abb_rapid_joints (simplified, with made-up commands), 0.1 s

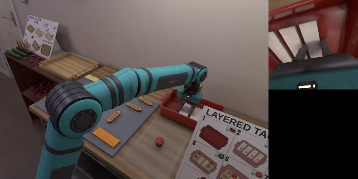R joints -3 17 84 0 78 -18, 830 44 20, 0 0 -100, -37 93 0, 47. Camera 208 -360 620, 48 67 -57, 82 -56 3
MoveAbsJ [-3.3,17.3,84.3,-0.2,78.1,-18.4], v10, fine, tool0;
g_MoveTo 47.2;

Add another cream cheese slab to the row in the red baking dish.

g_MoveTo 62.2;
